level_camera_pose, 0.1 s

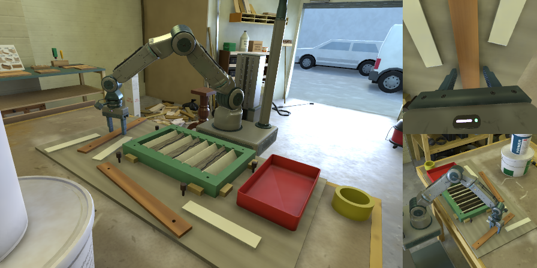R -373 437 1006, 0 100 1, -94 0 35, 62. Base. Camera 463, 2 40 92, 100 -4 0
R407609501500600501406500535062 B500500500

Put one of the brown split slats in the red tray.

R407607501
